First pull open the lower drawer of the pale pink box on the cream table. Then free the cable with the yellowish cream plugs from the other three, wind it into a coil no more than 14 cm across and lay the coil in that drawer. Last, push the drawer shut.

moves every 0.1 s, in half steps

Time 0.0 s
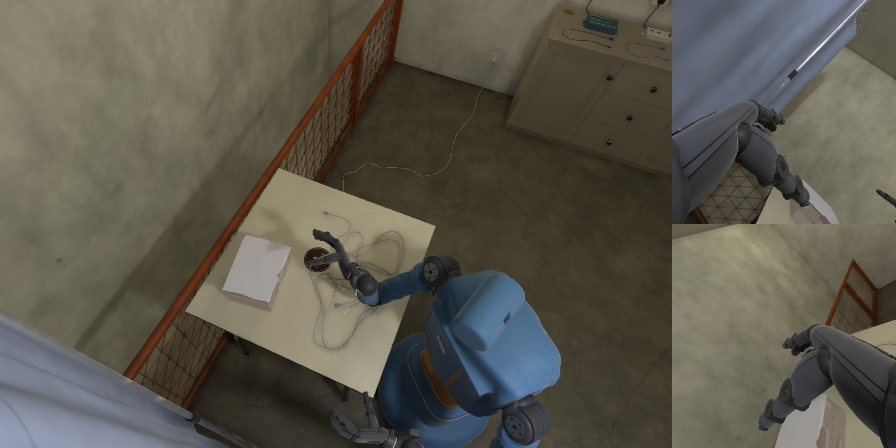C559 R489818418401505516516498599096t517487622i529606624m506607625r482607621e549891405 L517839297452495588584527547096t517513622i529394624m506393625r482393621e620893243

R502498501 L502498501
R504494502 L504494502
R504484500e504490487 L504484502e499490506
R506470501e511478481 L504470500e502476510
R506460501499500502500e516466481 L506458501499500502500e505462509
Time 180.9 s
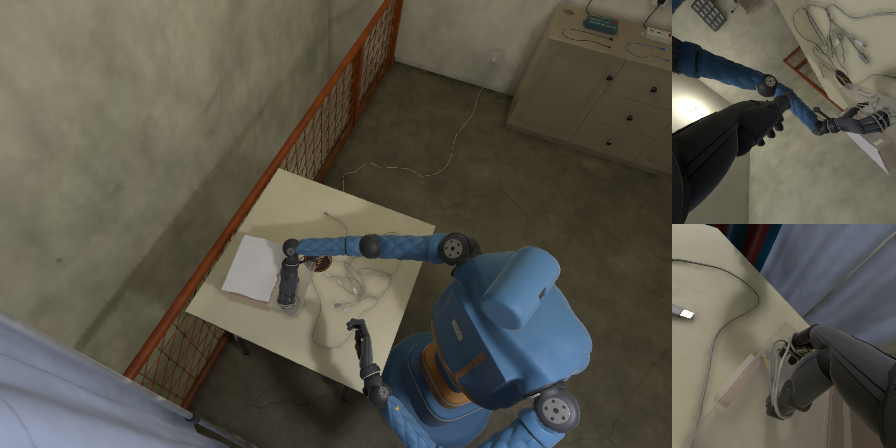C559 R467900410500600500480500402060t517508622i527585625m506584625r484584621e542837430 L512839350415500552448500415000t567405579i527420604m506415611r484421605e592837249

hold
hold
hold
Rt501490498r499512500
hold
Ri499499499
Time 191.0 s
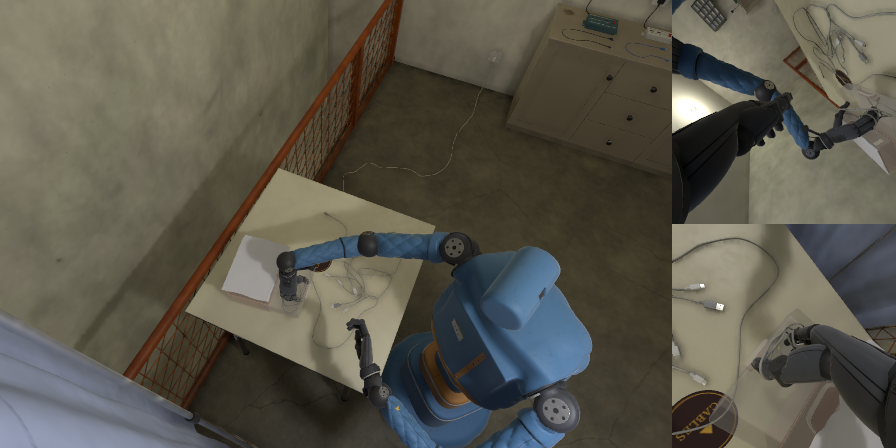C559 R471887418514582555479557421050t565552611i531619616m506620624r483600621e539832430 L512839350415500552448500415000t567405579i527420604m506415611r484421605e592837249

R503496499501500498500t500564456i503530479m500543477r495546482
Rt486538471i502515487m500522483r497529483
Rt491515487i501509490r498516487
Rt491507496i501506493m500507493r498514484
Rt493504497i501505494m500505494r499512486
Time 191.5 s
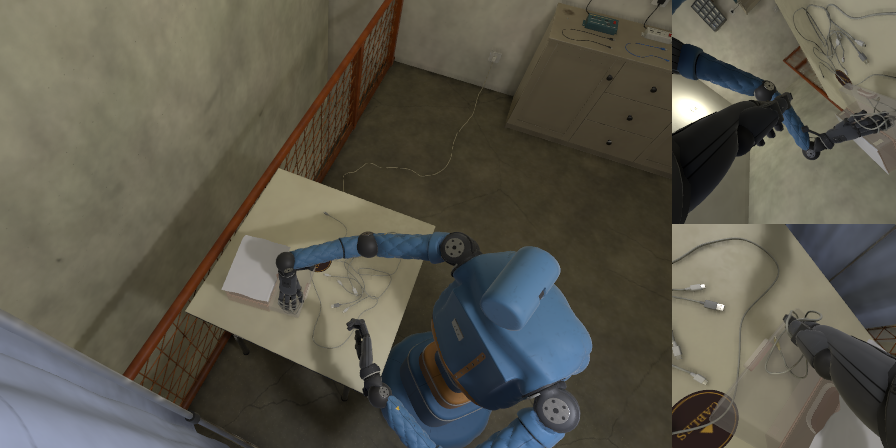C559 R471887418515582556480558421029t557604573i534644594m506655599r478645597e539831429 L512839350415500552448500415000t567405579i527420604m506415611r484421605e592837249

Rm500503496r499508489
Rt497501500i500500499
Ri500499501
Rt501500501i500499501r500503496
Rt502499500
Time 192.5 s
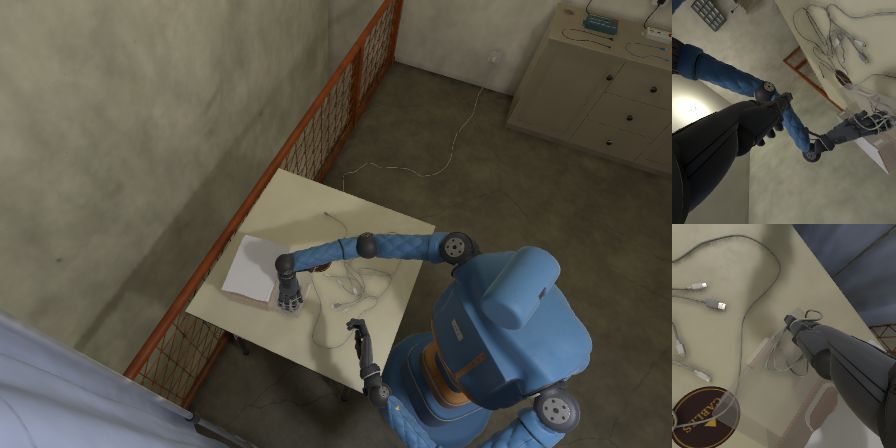C559 R471886418516578561481563425028t557604573i533642597m506656597r478646595e538831428 L512839350415500552448500415000t567405579i527420604m506415611r484421605e592837249

R504482497525500494500m500495506
R502482496525500494500i500500499m500494507
R501482498526500493500t500499501r500500499
R504480497526500493500t501499501i500501499
R504480497525500494500
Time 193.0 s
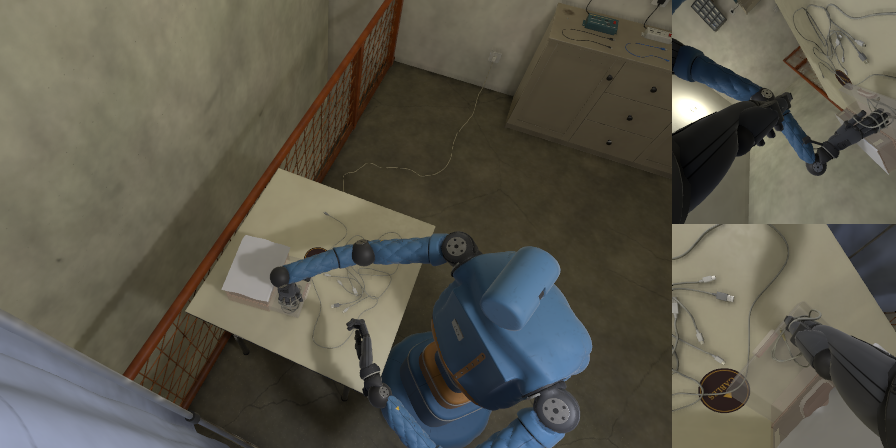C559 R471881418521560578485580442027t556604574i533642597m506652602r478643598e534827418 L512840350415500552448500415000t567405579i527420604m506415611r484421605e592837249

R503482499525500494500t502499500i500501499m500498502r500501498
R503482499525498494500r500501499
R504484497520498496500r500501499
R505490498510500498500t502500500m500499501r500501499
Rr500502498
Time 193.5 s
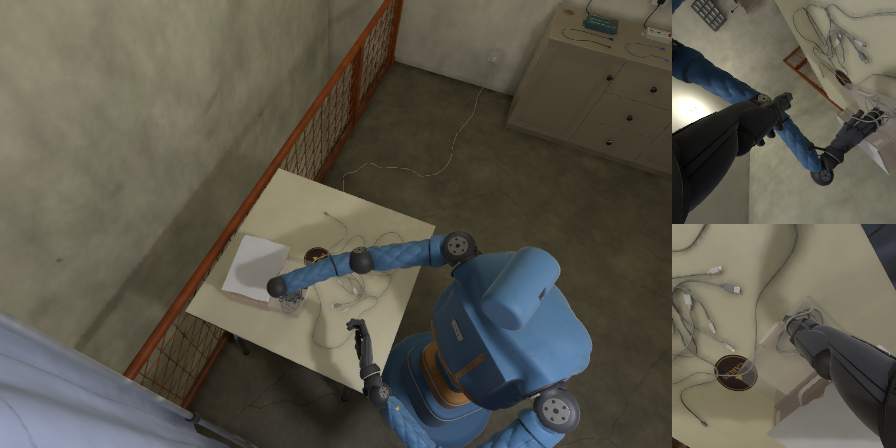C559 R471878418522545586489589456027t558603574i533643596m506652603r478643598e531823409 L512839350415500552448500415000t567405579i527420604m506415611r484421605e592837249

hold
Rt502500499
Rt501500499r500502498
Rt499500500m500501499r500501500
Rt501498502i500501499
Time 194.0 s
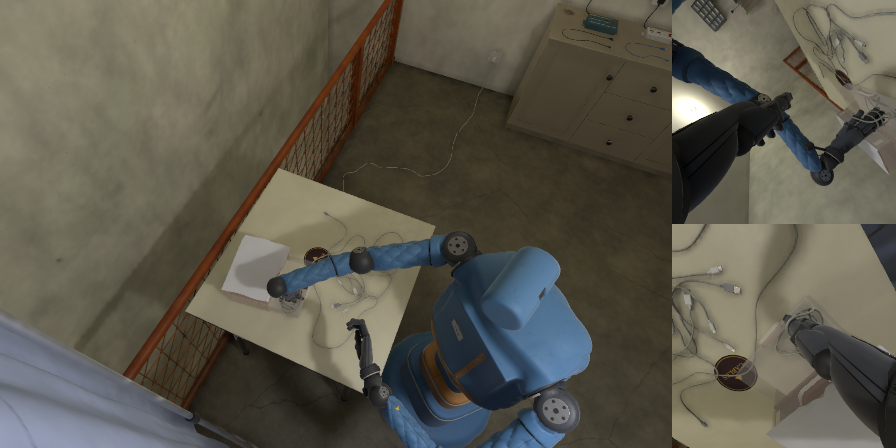C559 R470878418522545586489589456028t558603574i533643596m506653602r478645597e531823409 L512839350415500552448500415000t567405579i527420604m506415611r484421605e592837249

Rt507494505i500502498m500502497r500500499
Rt512487510i500503497m500503497r500502497
Rt511487509m500503497r500503496
Rr500504496
Rt506492504r500504495
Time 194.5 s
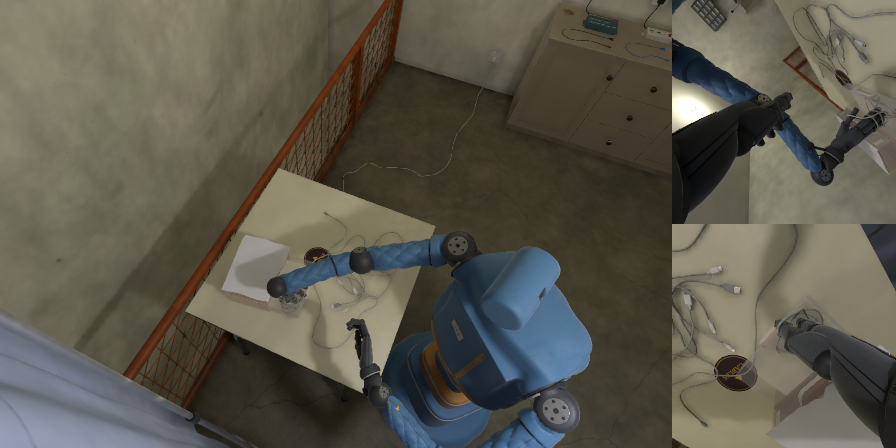C559 R470878418522546586489589456042t565593584i534646593m506657596r478645597e531823409 L512839350415500552448500415000t567405579i527420604m506415611r484421605e592837249

Rt508492504
Rt509491504r499505494
Rt510491503r499505493
Rt510491502i500500499m500498502r499505493
Rr499505493
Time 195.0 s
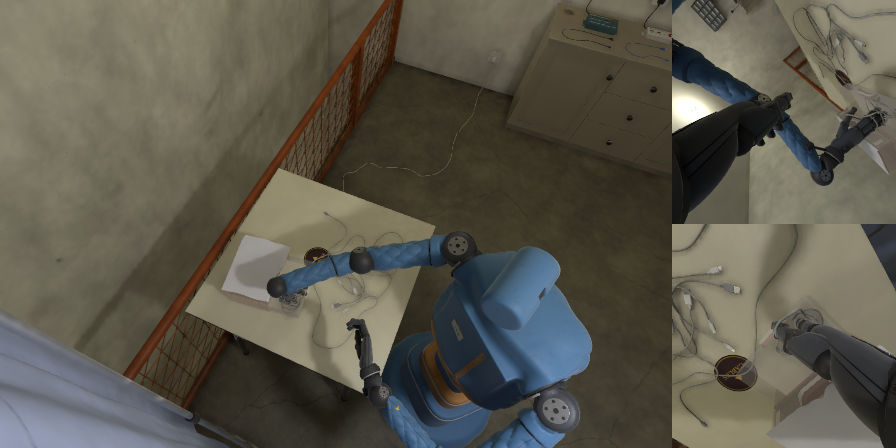C559 R470878418522546586489589456045t567589587i534645594m506656598r478646596e531823409 L512839350415500552448500415000t567405579i527420604m506415611r484421605e592837249

Rt510492501r499506492
Rt511491501r499505492
Rt512491501i500502497r499505492
hold
Rt511491500i500503496
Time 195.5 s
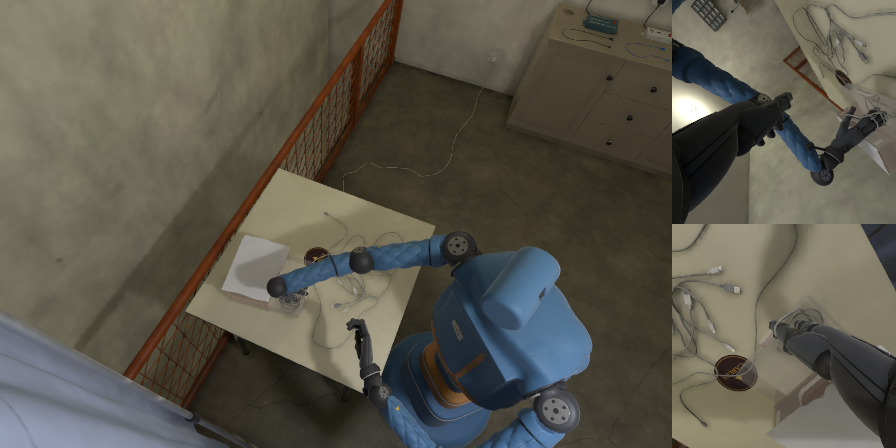C559 R470878418522546586489589456046t570587587i533644596m506656598r478647594e531823409 L512839350415500552448500415000t567405579i527420604m506415611r484421605e592837249

Rt501500499m500499501r500502497
Rt499504496
Rt497508493i500500499m500499502r500502497
Rt492512491i500500501m500499502r500499501
Rt491510492i500497503m500498502
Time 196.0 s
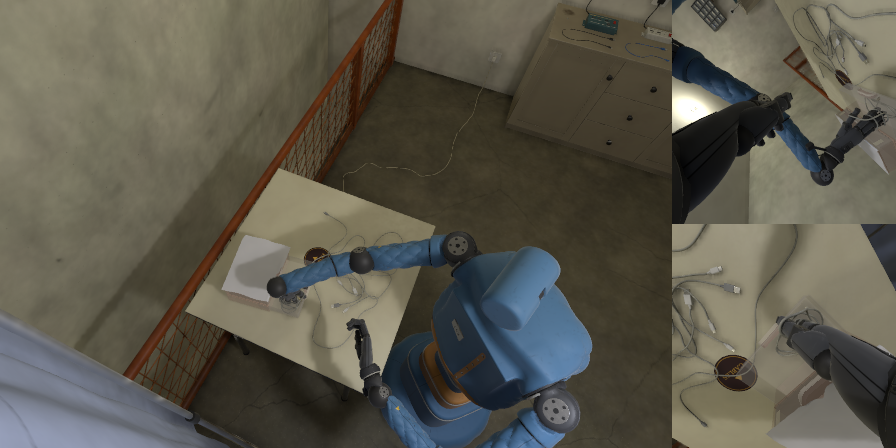C559 R470878418522546586489589456034t564599577i534645594m506655600r478644597e531823409 L512839350415500552448500415000t567405579i527420604m506415611r484421605e592837249

Rt492506496r500501499
Rt496503498m500499501r500502498
Rr500502497
Rm500499502r500502497
Rm500499501r500500498
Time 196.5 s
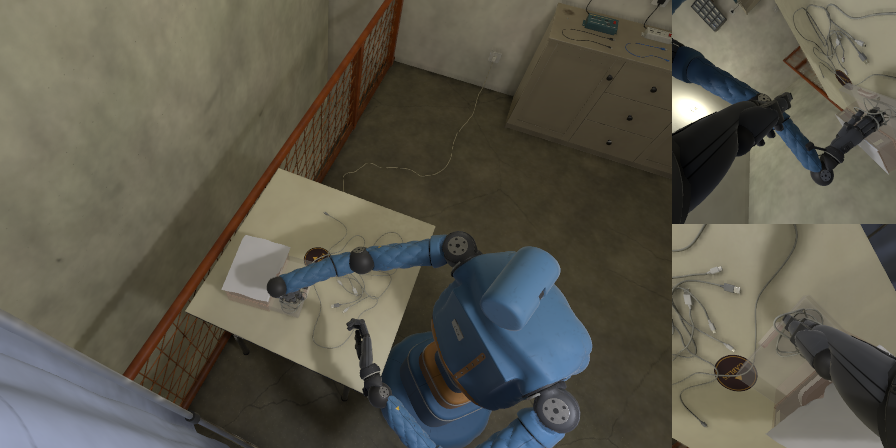C559 R470878418522546586489589456028t559603574i533642597m506654600r478645596e531823409 L512839350415500552448500415000t567405579i527420604m506415611r484421605e592837249

R507494499499506502500t499500500m500499502r500500499
R512494497496518503500
R517492497491526505500m500498503r500499500
R518492495491532505500r500499500
R520492496491534505500m500496505
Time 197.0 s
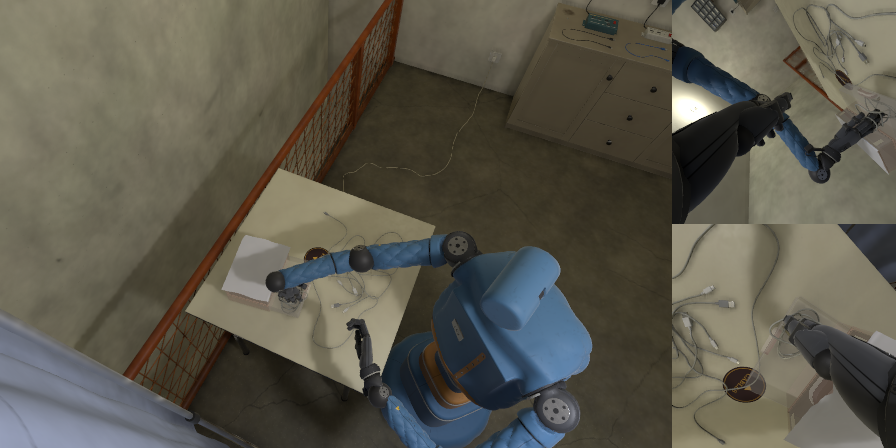C559 R473878417538551577476586455028t558603574i533642597m506654600r478641599e531823411 L512839350415500552448500415000t567405579i527420604m506415611r484421605e592837249

R521492494490532506500m500495505r500502498
R521494497490532506500m500495505r500503498
R520494496491534505500i500501500m500497502r500503498
R518496495492532507500m500501498
R519500494493530510500e512514535
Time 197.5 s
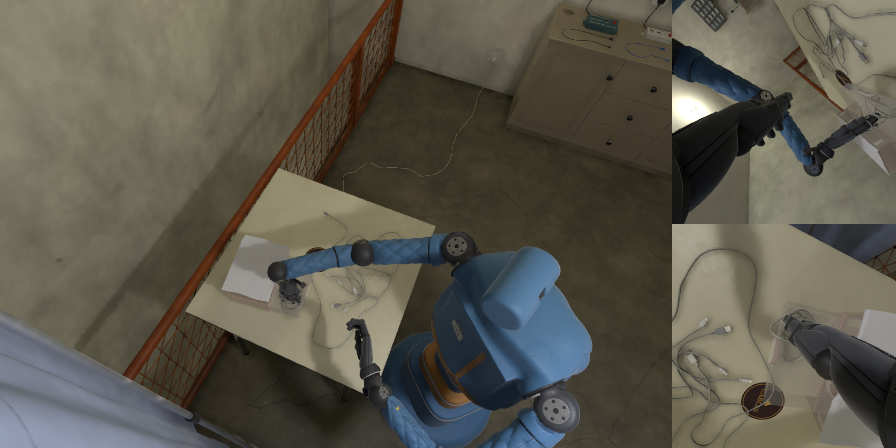C559 R478878415555560558458580457027t558603574i533643596m506651603r478644597e533825418 L512840350415500552448500415000t567405579i527420604m506415611r484421605e592837249

R519502494491530513500i500501499m500502498r500501499
R517504493490530515500i500501498m500501499
R518506491492530516500r500501499
R516508490492530516500m500499501r500501499
R515508492492530516500i500501498m500500501
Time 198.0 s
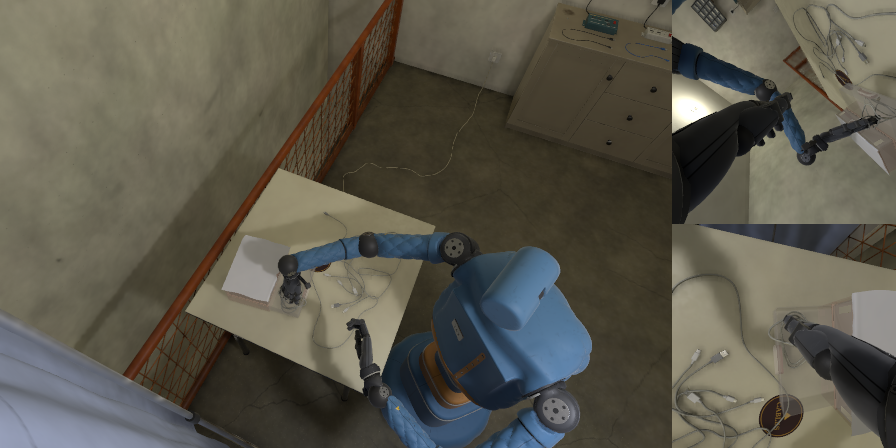C559 R482881412559572536436569467027t558603574i533642598m506652601r478645596e540833429 L512839350415500552448500415000t567405579i527420604m506415611r484421605e592837249

R515508492492530516500
R516510490492530516500
R515508492492528516500i500503495m500499500
R513510491492528516500i500503496
R512510493492530516500i500502497r500500501
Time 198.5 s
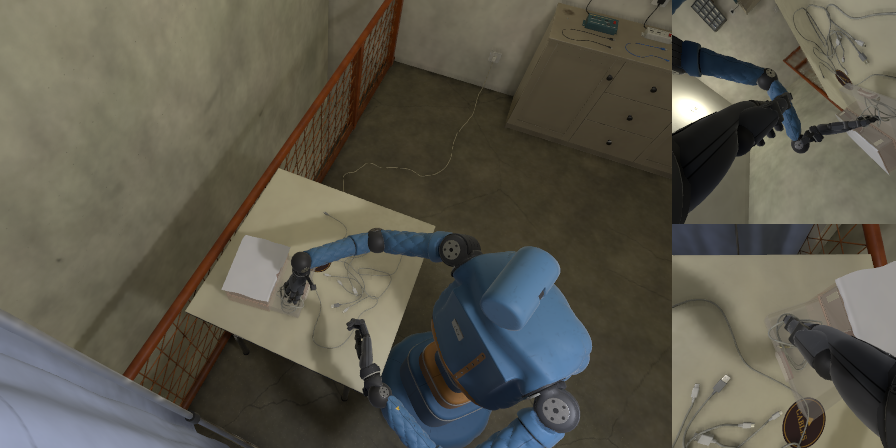C559 R485884409554583515419555482027t558603574i533641598m506652601r478645596e548840438 L512839350415500552448500415000t567405579i527420604m506415611r484421605e592837249

R511512492494530517500
R509514491495526520500r500500501
R508518488498524521500
R506520487501522525500r500501498
R504522487503522526500m500501500
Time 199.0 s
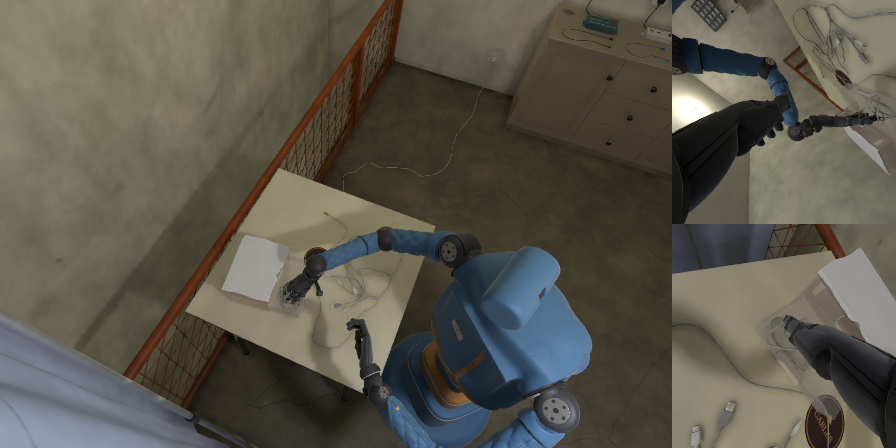C559 R486890406537593501407537502027t558603574i533641599m506652601r478644598e558847443 L512839350415500552448500415000t567405579i527420604m506415611r484421605e592837249

R502522487503522526500
R498522486502520528500r500502497
R498524486502520528500
R497524488503522526500r500503495
R499522488501520525500r500504494
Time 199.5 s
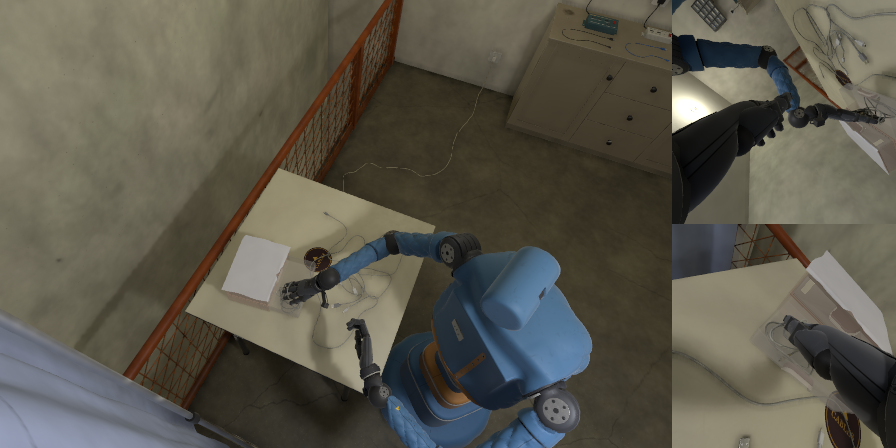C559 R484897403513599498403513523027t558603574i533641599m506653601r478643599e566854443 L512839350415500552448500415000t567405579i527420604m506415611r484421605e592837249

R501518489501516521500r500504493
R501508494r500503494
R501500498501502503500r500504493
Rr500504492
Rr499504491
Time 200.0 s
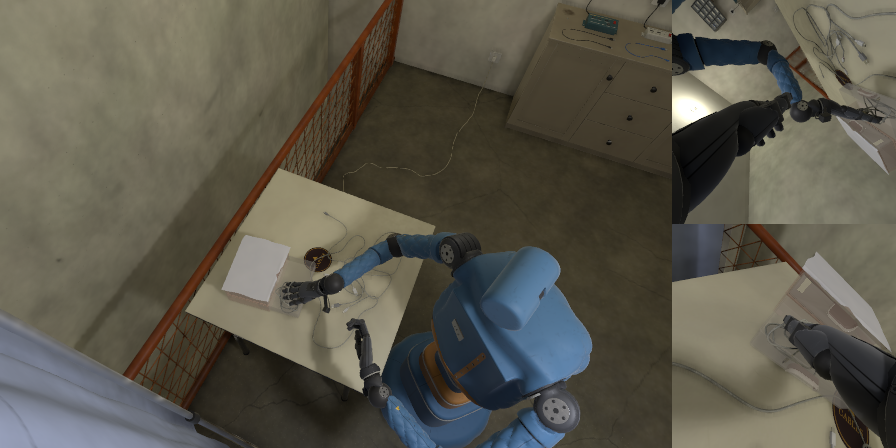C559 R483900402506600498404506528027t558603574i533641599m506654601r478646594e569856442 L512839350415500552448500415000t567405579i527420604m506415611r484421605e592837249

R503496499r499504491
Rr500502495
Ri500503496m500499501r500501499
Ri500504495r500500501
Ri501504494r500500501
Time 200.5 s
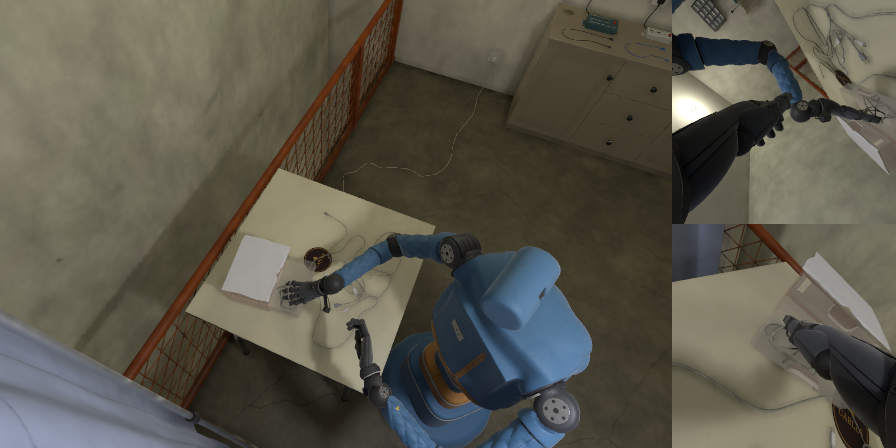C559 R483900402506600498404506528028t558603574i533642598m506654601r478648590e569856442 L512839350415500552448500415000t567405579i527420604m506415611r484421605e592837249

Ri501504494m500498502r500499502
R500496500i500502496r500499502
Ri500501498r500499502
Rr500499502
Ri500501498r500499502
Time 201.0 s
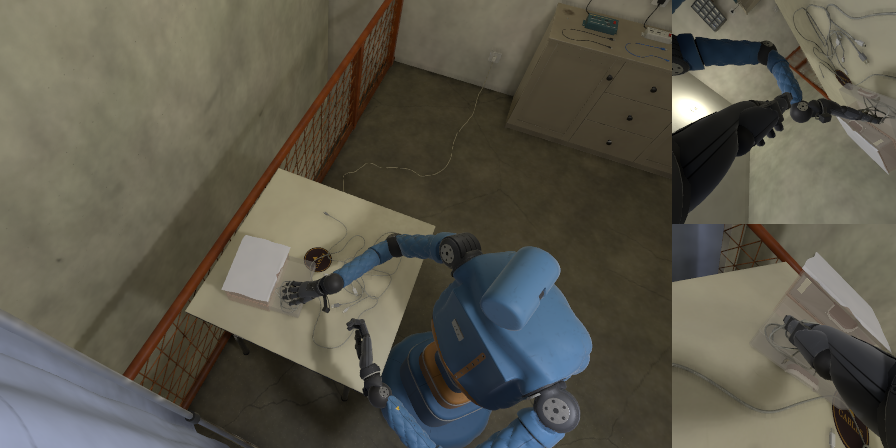C559 R483900402506600498404506528027t558603574i533641599m506652602r478646594e569856442 L512839350415500552448500415000t567405579i527420604m506415611r484421605e592837249

Rr500499502
hold
Rr500501499
Rm500501500r500500501
hold
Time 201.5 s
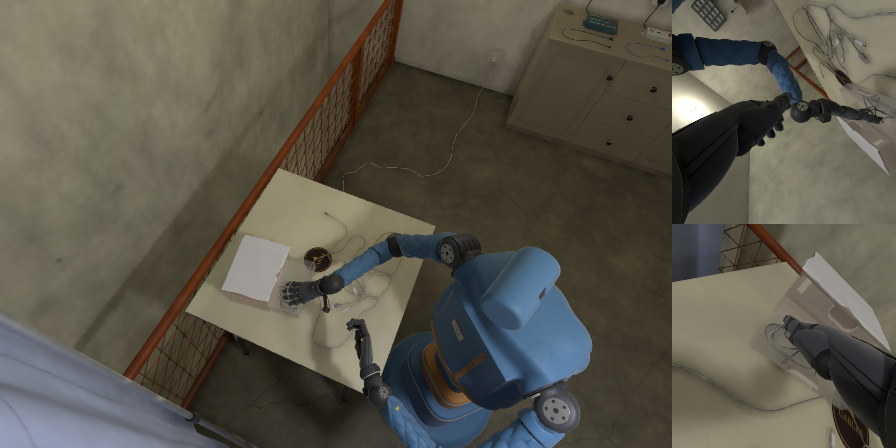C559 R483900402506600498404506528027t558603574i533640600m506653601r478646595e569856442 L512839350415500552448500415000t567405579i527420604m506415611r484421605e592837249

R501490498497500492500r500499502
R499478497494500479500m500498502r500499501
R499468497492500471500m500497503r500498502
R500466496491500469500m500498501
R500468496491500469500m500501498r500501499
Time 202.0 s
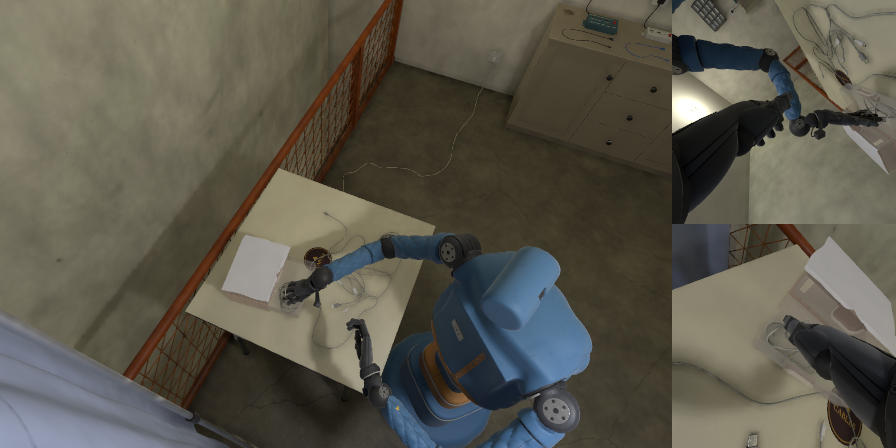C559 R483894401528596492408529527026t558603574i533640600m506650604r478643599e561853439 L512839350415500552448500415000t567405579i527420604m506415611r484421605e592837249

R498468495493500470500m500503496r500501498
R500468496493500470500r500501498
R500468496491500469500m500501499
R497468496491500469500m500500501
R495470497492500471500r500499500
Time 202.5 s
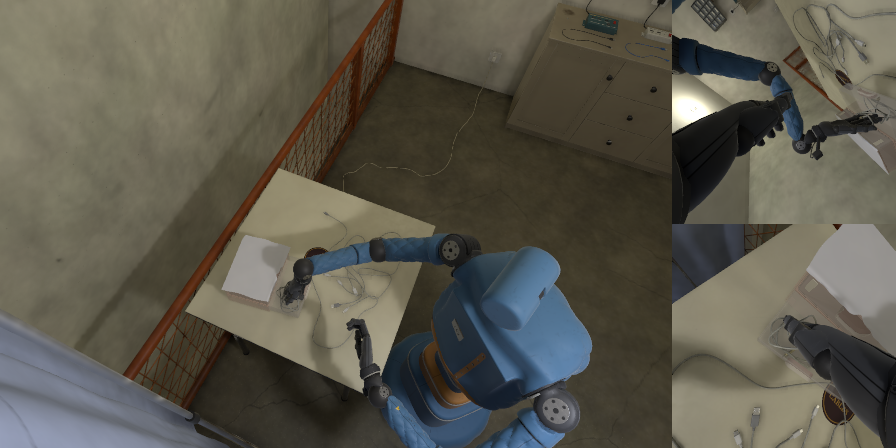C559 R483886400555582484421557523027t558603574i533640600m506654600r478644597e550846431 L512839350415500552448500415000t567405579i527420604m506415611r484421605e592837249

R492470498492500471500
R489470499491500469500m500499500r500501499
R487470500491500469500m500501499r500503498
R487472498492500471500m500499500
R491472500494500475500m500499501r500499501
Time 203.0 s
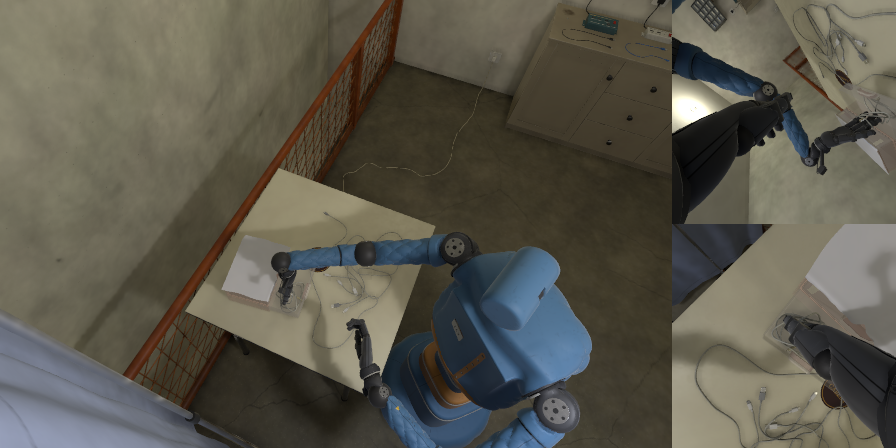C559 R480878400576561478441579517027t558603574i533640600m506653601r478645596e537832420 L512840350415500552448500415000t567405579i527420604m506415611r484421605e592837249

R493474501496500480500
R497472501495500487500m500499501
R502466501r500500501
R504468500501500498500r500499501
R506480501m500499501r500500501
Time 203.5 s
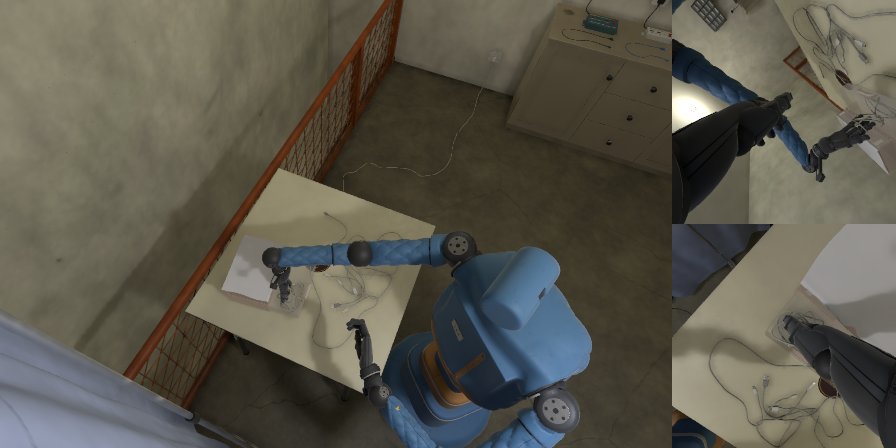C559 R479871400581554476449584515026t558603574i533640600m506652602r478643598e530819413 L512839350415500552448500415000t567405579i527420604m506415611r484421605e592837249

Rm500501500r500500499
Rm500501499
Rr501497503
Rr500502497
Rr500504495
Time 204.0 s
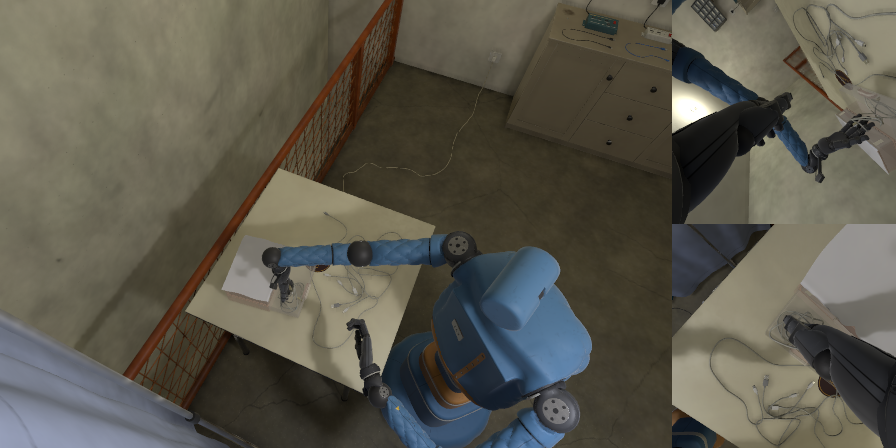C559 R479871400581554476449584515026t558603574i533640600m506650605r479640602e530819414 L512839350415500552448500415000t567405579i527420604m506415611r484421605e592837249

R508496497m500502497r500505493
R510496498r500505493
Rm500503496r500504493
Rm500503495r500504493
Rm500503495r500504493
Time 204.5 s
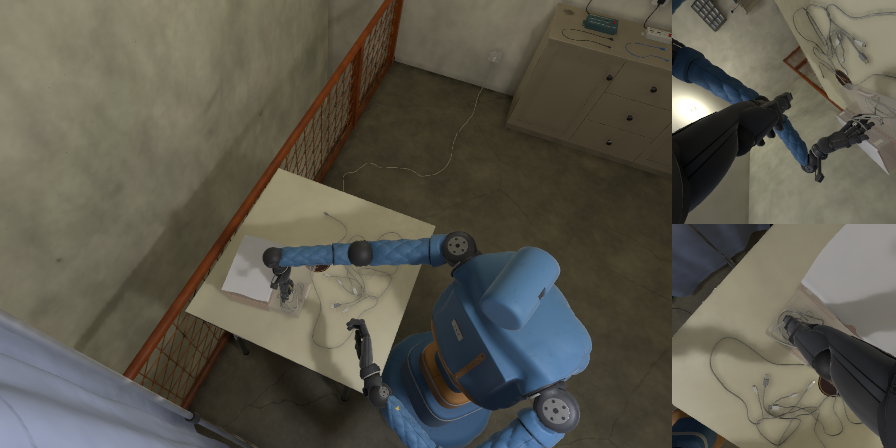C559 R479871400581554476448584515026t558603574i533641599m506651604r478643599e531820414 L512839350415500552448500415000t567405579i527420604m506415611r484421605e592837249

Rm500503495r500503493
Rm500503494r500503493
Rm500503494
Ri500503496m500503494r500502495
Ri500503495m500503493r500502496
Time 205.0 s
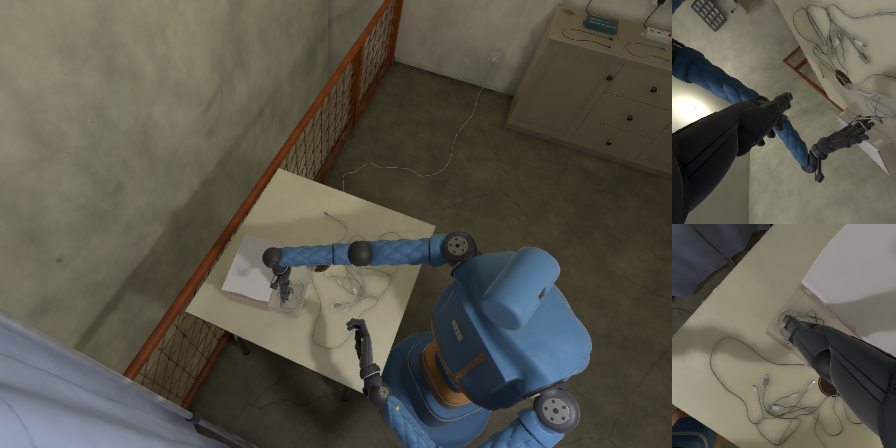C559 R479871400581554476449584515028t558603574i533641599m506654601r478645593e531820414 L512839350415500552448500415000t567405579i527420604m506415611r484421605e592837249

Ri500504495m500504492r500502497
Ri501504494m500504491r500501499
Ri501504494m500501497r500501501
Ri500503494
Ri500503494m500498503r500500502
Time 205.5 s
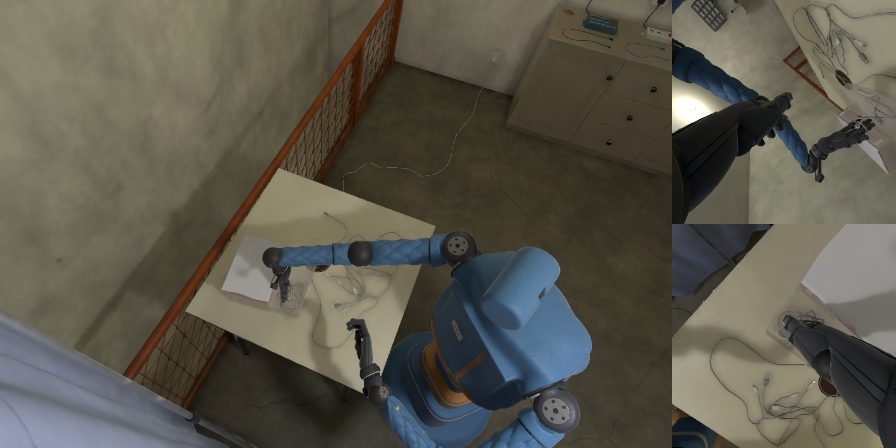C559 R479871400581554476449584515030t558603574i533644596m506656594r478647592e531820414 L512839350415500552448500415000t567405579i527420604m506415611r484421605e592837249

Ri500503493m500498503
Ri500503493m500498504r500499502
Ri500499500m500498505
Ri500498504m500498505r500499502
Ri500497506m500499502r500499502
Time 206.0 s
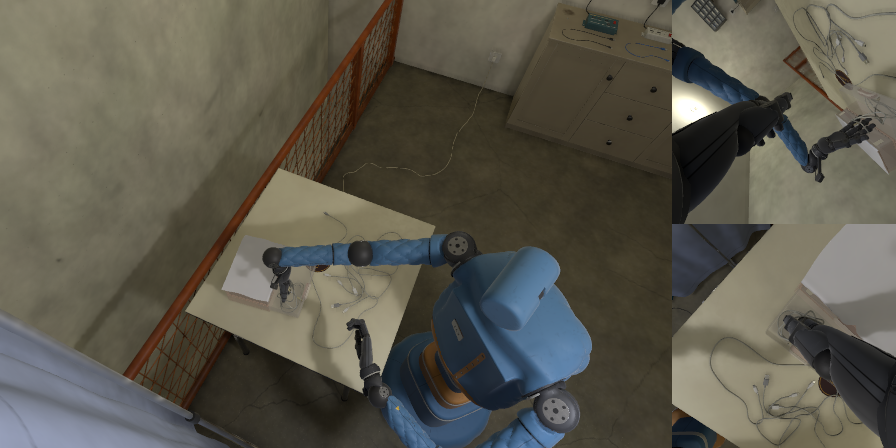C559 R479871400581554476449584515030t558603574i534645594m506654600r478646595e531820414 L512839350415500552448500415000t567405579i527420604m506415611r484421605e592837249

Rm500498503r500499502
Rr501498503
Rm500498502
Rm500499501
hold
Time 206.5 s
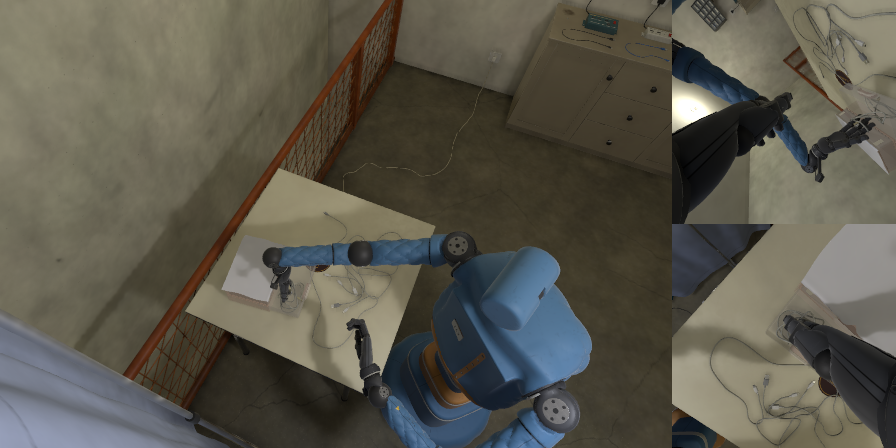C559 R479871400581554476449584515028t558603574i533643597m506652602r478644598e531820414 L512839350415500552448500415000t567405579i527420604m506415611r484421605e592837249

hold
R508506497502500510500
R512516497506500521500m500500499r500500499
R518522500508500524500
R516524499508500529500r500501499
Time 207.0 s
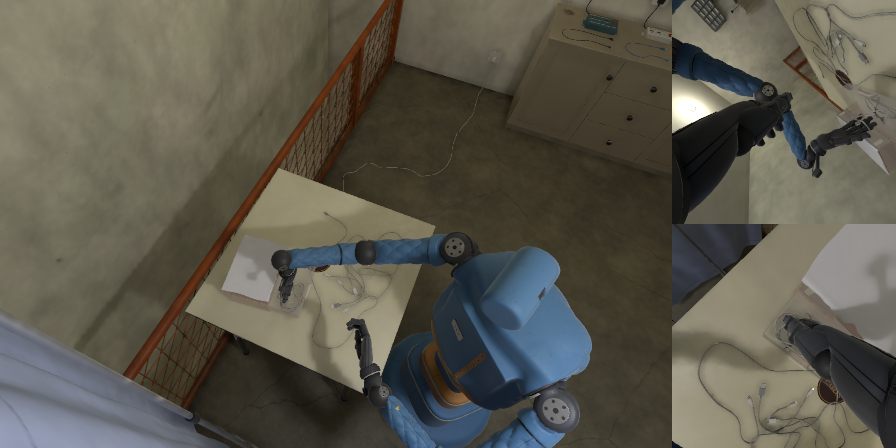C559 R481875400572566479436575519028t558603574i533643597m506652601r478643598e537832421 L512839350415500552448500415000t567405579i527420604m506415611r484421605e592837249

R517528497507500530500r500501500
R517530497507500530500r500501500
R517530497508500529500r500501499
R517530497510500529500r500500499
R516530499509500531500e543532534
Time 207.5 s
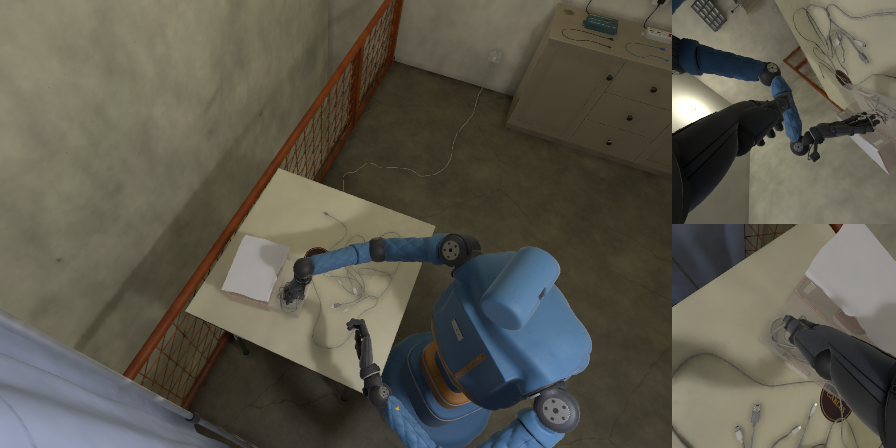C559 R484885400550586486418551524028t558603574i533643597m506652601r478644598e549846431 L512839350415500552448500415000t567405579i527420604m506415611r484421605e592837249

R513532500507500530500r500499500
R511532501507500530500r500501498
R510534498507500530500r500502496
R509534500510500529500
R511534501510500529500r500503495
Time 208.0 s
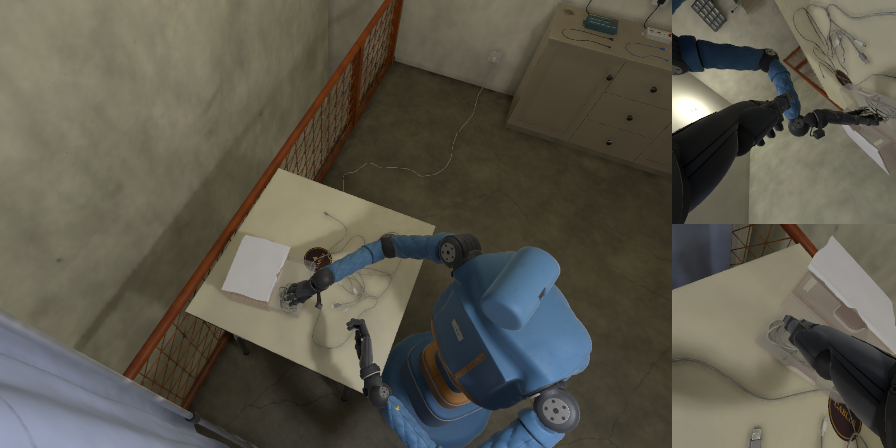C559 R485895400523597494407524527028t558603574i533643597m506652601r478642601e562853439 L512839350415500552448500415000t567405579i527420604m506415611r484421605e592837249

R512528499507500526500r500503494
R512522497505500518500r500503494
R513516495502500510500r500503494
R516512494500500504500m500499502r500501496
R512506497501500503500m500499502r500501497
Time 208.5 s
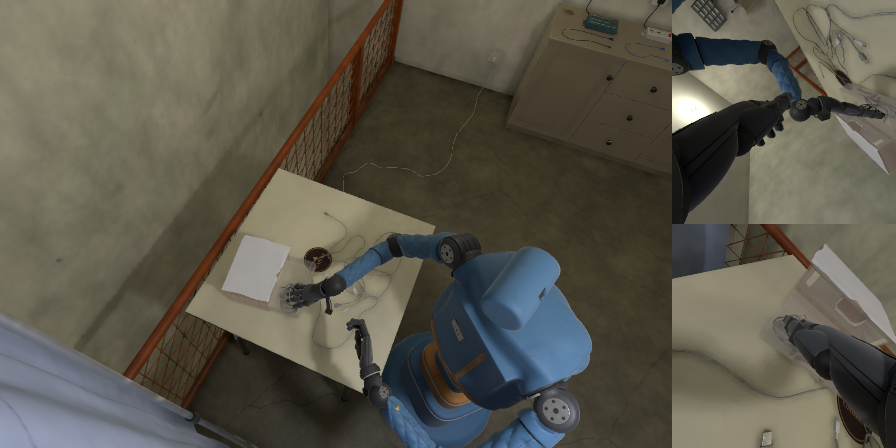C559 R488901400511599497405511527028t558603574i533643597m506653601r478644594e569857442 L512839350415500552448500415000t567405579i527420604m506415611r484421605e592837249

R507500499
Rm500500501
R503498499r500501499
Rr500501500
Rm500500501
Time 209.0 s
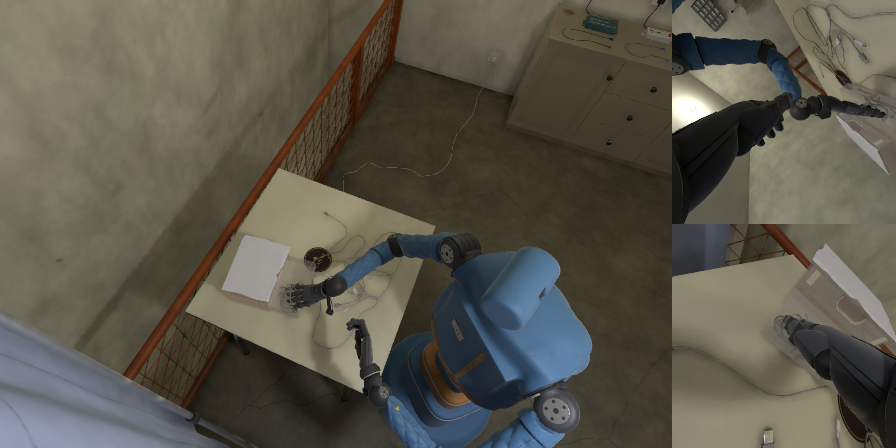C559 R488902400511599497404511527029t558603574i533643597m506654601r478645594e570857442 L512839350415500552448500415000t567405579i527420604m506415611r484421605e592837249

Rr500501501
R500496500
hold
Rm500499500
R501496498m500500499r500500501
